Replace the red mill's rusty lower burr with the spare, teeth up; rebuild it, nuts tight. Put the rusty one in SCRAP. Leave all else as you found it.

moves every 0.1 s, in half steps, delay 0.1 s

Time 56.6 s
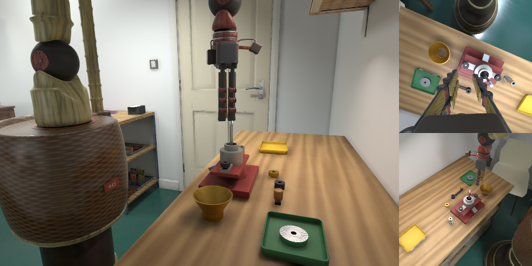C513 R518526419501600499496501600034e436392435

R496592498502500500500
R496596498
R496582500
R496558500
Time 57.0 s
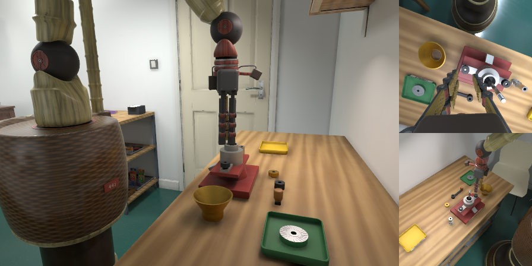C513 R517545419500600500496500600034e446400432

R498528500
hold
R498498498
hold
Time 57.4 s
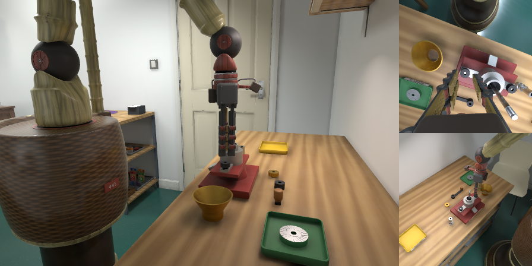C513 R518549419500600500496500600034e448402432

hold
hold
hold
R496514500
R496530500
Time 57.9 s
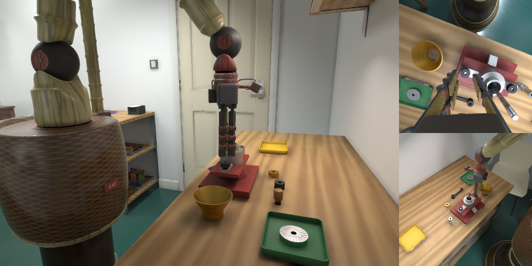C513 R518550419501600500496500600034e448402432

R494540500
R498534498500500500481
R496522498
R496508500
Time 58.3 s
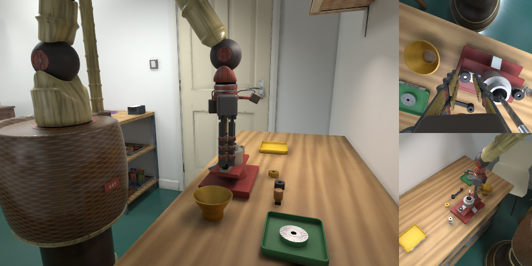C513 R517557419500600500496500600034e453406431

R496500500
hold
hold
hold
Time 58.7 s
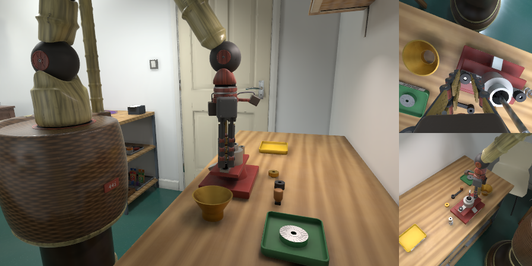C513 R517558419500600500496500600025e453406431

hold
hold
R498496500500452498500
R498496500500402498500
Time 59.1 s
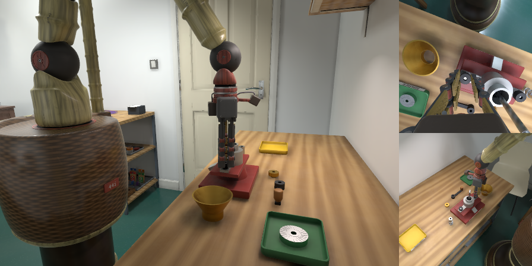C513 R517558419500600500486500599024e453406431

R498496500500374500500
R498496500500372500500
R498496500500370500500
R498496500500370500500
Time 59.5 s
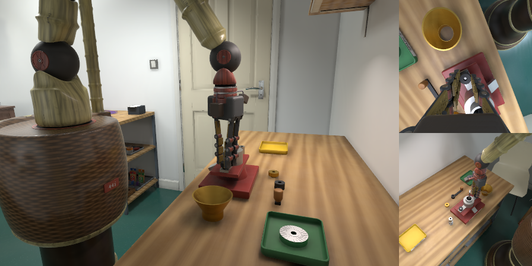C513 R517558419500600500414500551024e453406431

R498496500500372500500
R498496500502372500500
R498496500502372500500
R498496500500372500500
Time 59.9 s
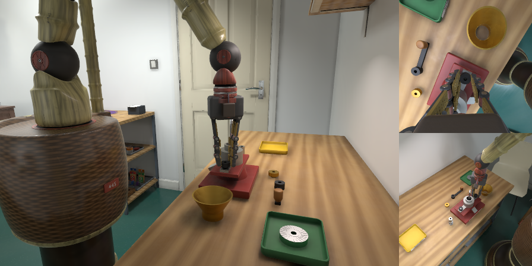C513 R517558419500600500406500465024e453406431

R498496500500372500500
R498496500500372500500
R498496500502372500500
R498496500502372500500
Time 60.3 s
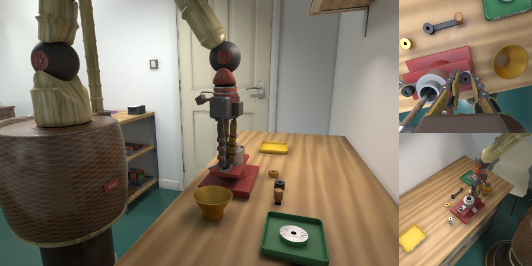C513 R517558419500600500469500405024e452406431

R498496500500372500500
R498496500500370500500
R496496500500370500500
R496496500500372500500
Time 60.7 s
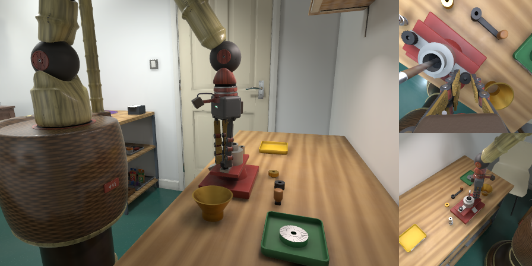C513 R517558419500600500555500417024e453406431

R496496500500372500500
R496496500500372500500
R496496500500372500500
R496496500500372500500
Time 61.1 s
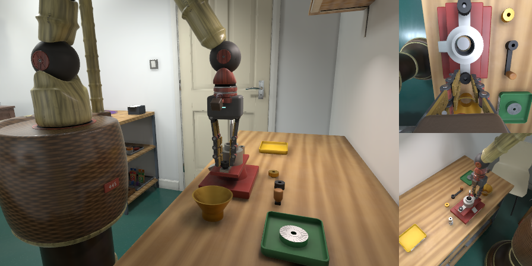C513 R517558419501600500600499491024e452406431

R496496500500372500500
R496496500500372500500
R496496500500372500500
R496496500500380500510
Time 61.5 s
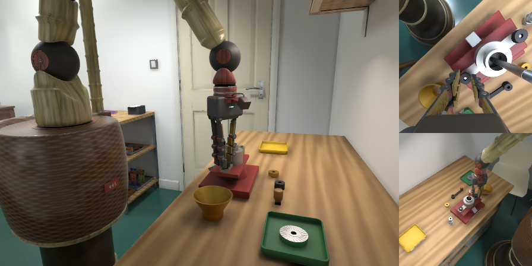C513 R517558419501600500570500572024e452406431

R498496500500420500500
R498496500500466500500
hold
hold
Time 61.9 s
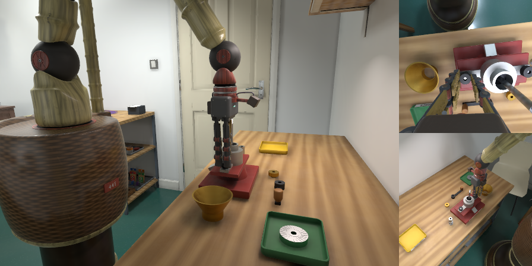C513 R517557419501600500540500592032e452406431

R498498498
R496498498500508500500
R496498498500550500500
R498496500500596500500
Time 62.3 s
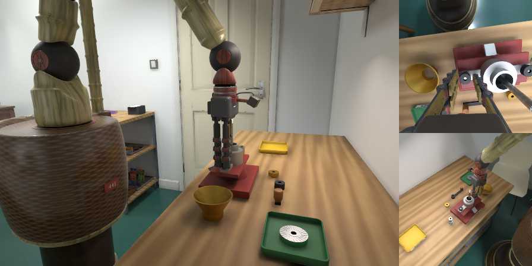C513 R517558419500600500559500581034e452406431

R498496500500624500500
R498496500500628500500
R496496498500628500500
R498496498500628500500
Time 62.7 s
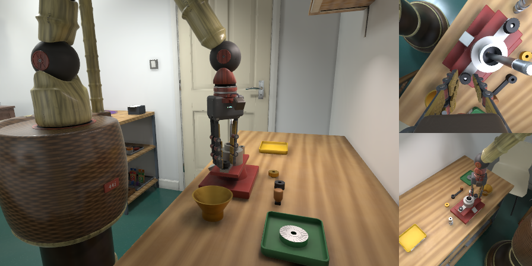C513 R517557419500600500599500516034e452406431

R498496498500628500500
R498498500500628500500
R496498500500628500500
R496498500500628500500
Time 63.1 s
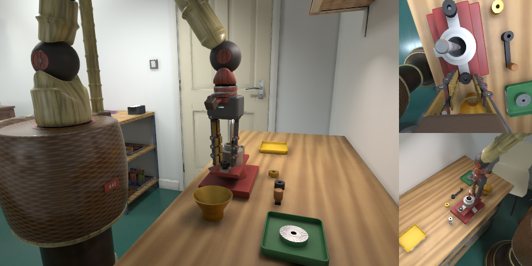C513 R517558419500600500566500425035e453406431

R498496498500628500500
R498496498500630500500
R498496498500630500500
R496496500500628500500
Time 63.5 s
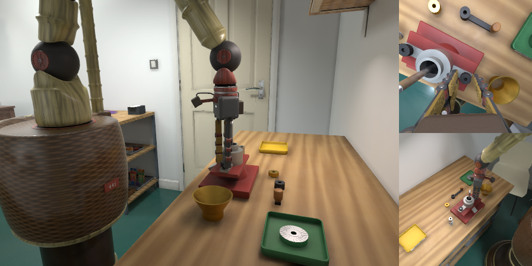C513 R517558419500600500493500400034e453406431

R496496500500628500500
R498496500500628500500
R498498500500628500500
R498498500500628500500
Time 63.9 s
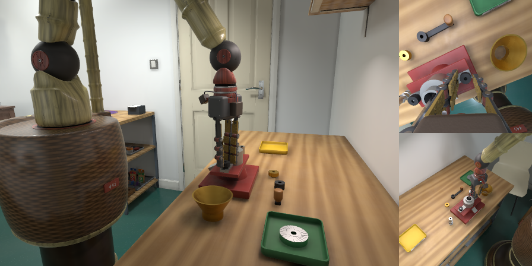C513 R517557419500600500418500443035e453406431

R496498498500628500500
R496496498500620500480
R498496498500578498500
R498496500500532498500
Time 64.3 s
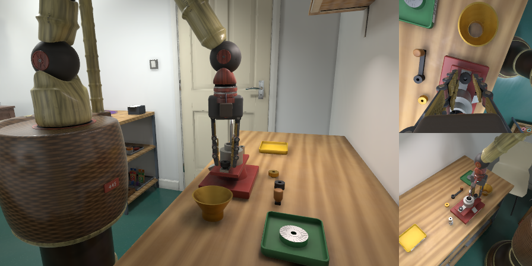C513 R517558419500600500401500516034e452406431

R496496500500506500500
hold
hold
hold
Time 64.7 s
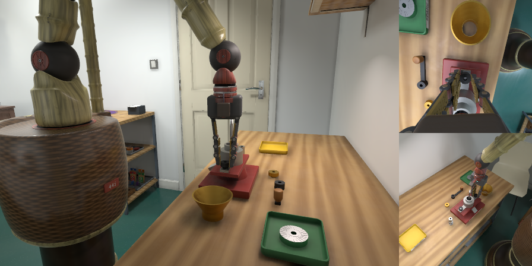C513 R517557419500600500402500519025e452406431

hold
hold
hold
R498498500500492500500
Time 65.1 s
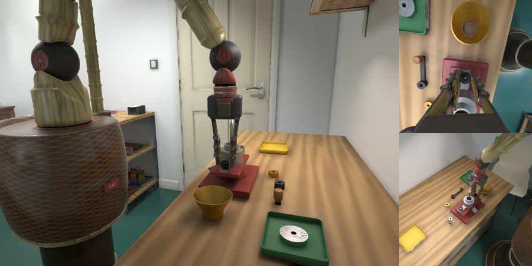C513 R517557419500600500402500519024e452406431

R498498500500450500500
R498498500500404500500
R498498500500378500500
R498498500500372500500
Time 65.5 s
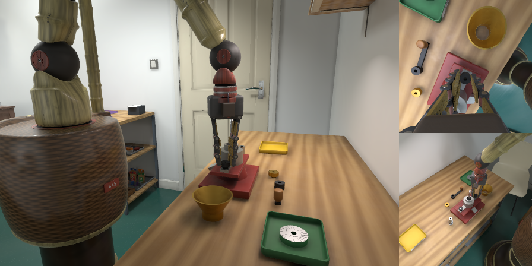C513 R517557419500600500406500465024e453406431

R498498500500372500500
R498498500500372500500
R498498500500372500500
R498498500500370500500
